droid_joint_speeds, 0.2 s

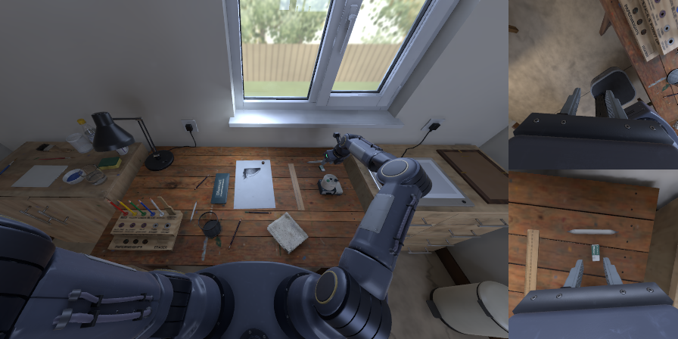R joints 30 63 22 50 -35 48 -20, 683 -403 86, 33 7 -94, 21 -98 0, 37. L joints 85 -21 -10 120 -2 61 -45, 31 469 284, 0 0 -100, 76 -64 0, 47. Torso joints 520. Base. Head 0 50. Camera 50 -1 780, 64 0 -77, 0 -100 0

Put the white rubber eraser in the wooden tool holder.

[0.00, 0.08, 0.01, -0.12, 0.01, 0.03, -0.06, 0.66, 0.00, 0.00, 0.00, 0.00, 0.00, 0.00, 0.00, 0.57, 0.000, 0.000, 0.000, 0.00, 0.00, 0.00]
